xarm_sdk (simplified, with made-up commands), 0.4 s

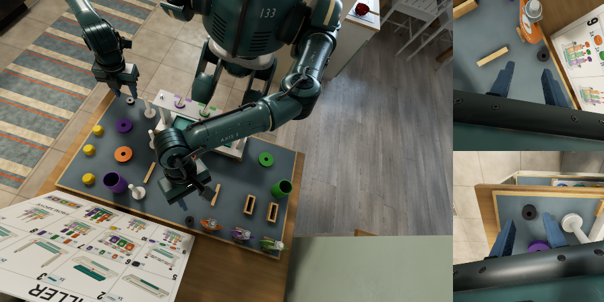R 347 -303 819, 0 0 -100, -25 97 0, 44. L 615 28 853, 24 28 -93, 76 -65 0, 44. Base. Camera 702 63 1416, -41 2 -91, -28 95 14
right.set_servo_cartesian([347.1, -302.9, 819.2, -179.7, -0.1, -165.6])
right.set_gripper_position(338)
left.set_servo_cartesian([614.7, 28.4, 852.8, -179.8, -21.7, 49.5])
left.set_gripper_position(342)
base.move(0.0, 0.0, 0.0)

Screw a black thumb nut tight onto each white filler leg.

right.set_servo_cartesian([347.0, -302.9, 819.2, -179.8, -0.1, -165.6])
left.set_servo_cartesian([656.3, 29.5, 822.8, -179.9, -26.0, 42.2])
